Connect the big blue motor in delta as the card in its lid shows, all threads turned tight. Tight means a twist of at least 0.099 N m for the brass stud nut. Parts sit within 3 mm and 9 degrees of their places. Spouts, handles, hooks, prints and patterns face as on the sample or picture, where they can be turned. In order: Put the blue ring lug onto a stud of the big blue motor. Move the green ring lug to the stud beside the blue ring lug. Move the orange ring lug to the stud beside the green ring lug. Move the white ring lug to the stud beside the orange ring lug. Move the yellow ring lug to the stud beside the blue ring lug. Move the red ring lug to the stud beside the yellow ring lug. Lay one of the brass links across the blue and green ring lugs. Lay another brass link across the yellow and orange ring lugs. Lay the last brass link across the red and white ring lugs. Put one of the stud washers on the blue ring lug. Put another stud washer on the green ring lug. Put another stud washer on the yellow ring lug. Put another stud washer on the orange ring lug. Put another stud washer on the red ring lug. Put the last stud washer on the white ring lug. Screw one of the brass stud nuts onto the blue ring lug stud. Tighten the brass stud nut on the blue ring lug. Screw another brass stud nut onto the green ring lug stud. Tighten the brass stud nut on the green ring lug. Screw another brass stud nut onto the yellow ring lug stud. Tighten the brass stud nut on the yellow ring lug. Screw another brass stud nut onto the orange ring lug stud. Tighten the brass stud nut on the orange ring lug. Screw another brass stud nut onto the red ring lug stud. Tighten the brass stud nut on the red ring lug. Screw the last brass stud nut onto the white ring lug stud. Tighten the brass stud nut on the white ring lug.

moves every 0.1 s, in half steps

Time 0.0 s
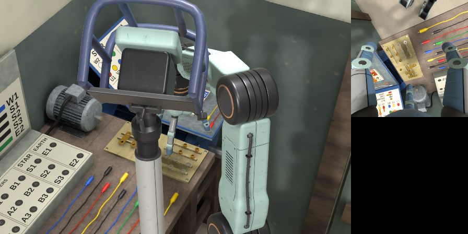C543 R510788545501600499402500479142t500418647i571541647m429541647e541692471

hold
B501499501
B503495503
B506489505
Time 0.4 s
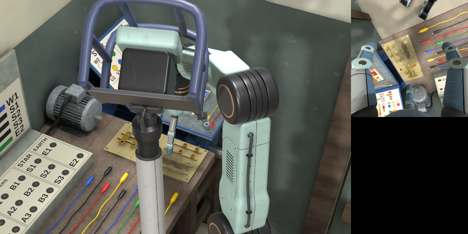C543 R510788546501600499402501479142t500418647i571541647m429541647e542692472

B509483507
B512479510
B514475512
B516471514
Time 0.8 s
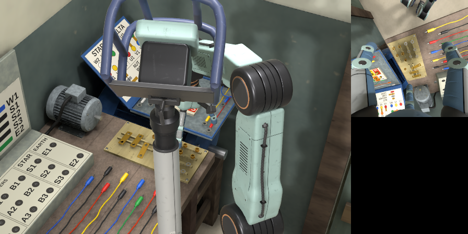C543 R516788553501600499403501476142t500418647i571541647m429541647e549692479

B518469515
B519467516
B520465517
B521464518
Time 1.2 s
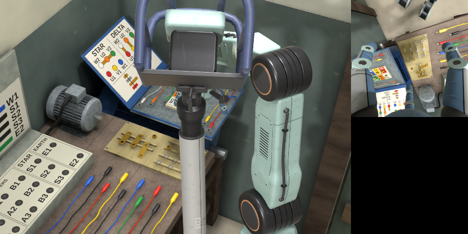C543 R525788563501600499404501471142t500418647i571541647m429541647e561692490

B521465517
B520466516
B518468515
B516472514
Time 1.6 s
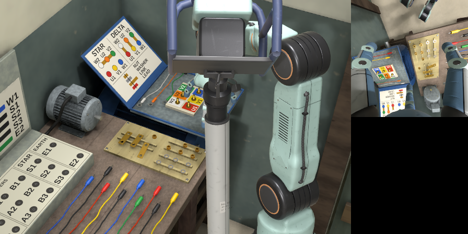C543 R533788574501600499406500466142t500418647i571541647m429541647e573692503

B514475513
B512479511
B510483508
B507488506
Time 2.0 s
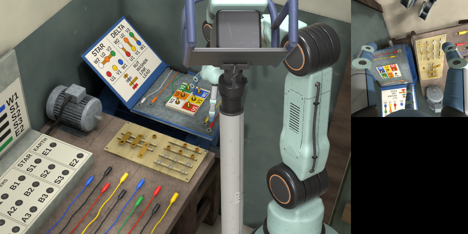C543 R537788580501600499407500463142t500418647i571541647m429541647e580692512

B504493503
hold
hold
hold
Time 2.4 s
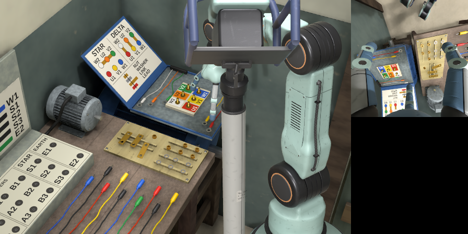C543 R538788581501600499407500463142t500418647i571541647m429541647e581692513

hold
hold
hold
hold
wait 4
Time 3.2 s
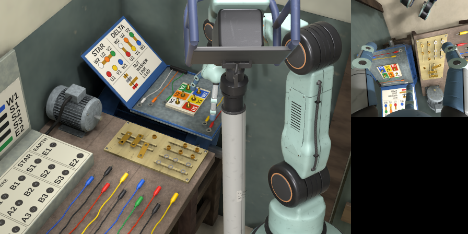C543 R538788581501600499407500463142t500418647i571541647m429541647e581692513

R499500513500502500500t500503500i497498500m503498500
R497500528500504500500t500512500i490494500m510494500
R496502547500508500500i490494500m510494500
R496506564500510500500t500510499i491495499m509495499
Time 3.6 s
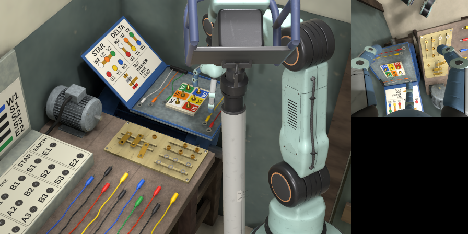C543 R537788589501600499406500467124t500430647i561535647m439535647e578693518

R495510579500510500500t500506500i491495500m509495500
R494516592500508500500t500505500i490495500m510495500
R492522596500508500500t500505500i490494500m510494500
R494530595503510500500t500507500i490494500m510494500
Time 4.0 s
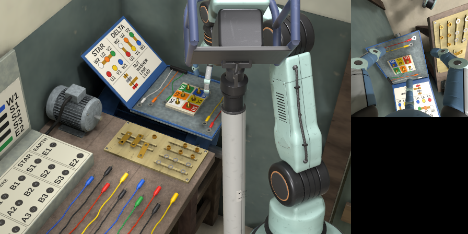C543 R536792609501600498404500473101t500437647i549528647m451528647e571699533

R494538592503510500500t500508500i490494500m510494500
R494546586503508500500t500508500i490494499m510494499
R495558574501510501500t500508500i490494495m510494495
R495564559501510501500t500509500i490494491m510494491
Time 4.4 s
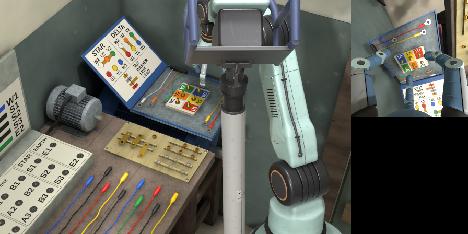C543 R535803626500600498402500481074t500447647i536521644m464521644e565709550

R496560538501510499500t500509500i489494488m511494488
R499552518501510499500t500511495i490494491m510494491
R500538506501508501500t500512491i491495495m509495495
R499528501501508501500t500512488i492495498m508495498
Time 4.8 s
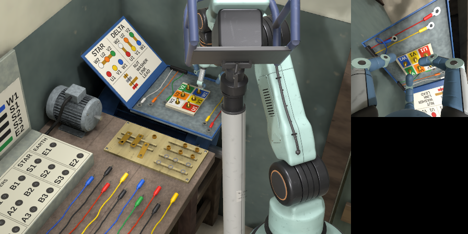C543 R534814630500600499401500488046t500462640i524514633m476514633e563715557

R500518500500508500500t500512491
R500510500500506500500t500509495i495497500m505497500
R500504500t500507498i496498500m504498500
Rt500505499
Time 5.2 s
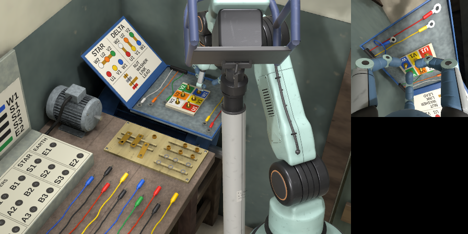C543 R534816630500600499400500491029t500474633i518510633m482510633e563716558

Rt500504500
Rt500506500
Rt500504499i497498498m503498498
Rt500503500i500500499m500500499
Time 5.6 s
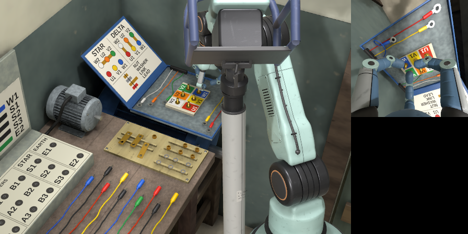C543 R534816630500600499400500491022t500480632i516509632m484509632e563716558

Ri501500500m499500500
hold
R501500499
R510500499
R521502498503500500500
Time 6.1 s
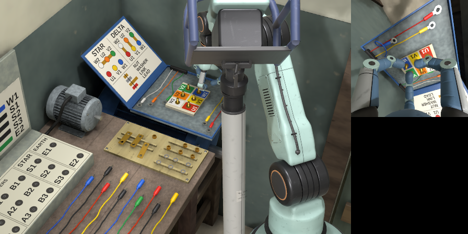C543 R536816630500600499400500491023t500481633i517509632m483509632e563715558

R537508497
R549516495503500500500
R554528497503500500500
R549538498503500500500
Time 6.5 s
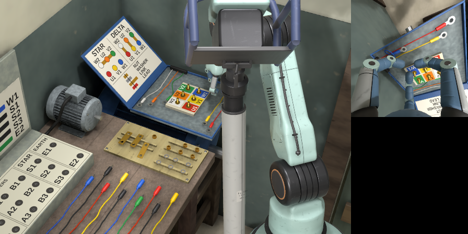C543 R546820629500600501400500491023t500481633i517509632m483509632e567713556

R535542498503500500500
R518540498503500500500
R507532499503500500500
R501522499
